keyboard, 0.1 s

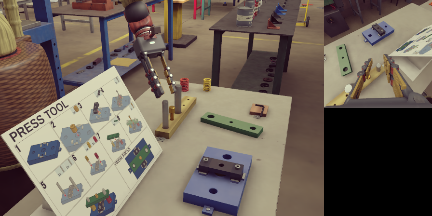R 4 402 959, 33 75 -58, -85 -2 -52, 38. Base. Camera 567, -1 44 90, 100 1 0

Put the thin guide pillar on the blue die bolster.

> a1 f3
